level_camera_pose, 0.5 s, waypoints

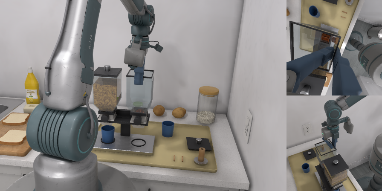R -5 351 1080, -1 100 0, -12 0 -99, 2. Camera 670, 1 35 94, 100 -3 0
R499588520499600500488500401002

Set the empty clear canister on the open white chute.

R499589520499600501488501401000
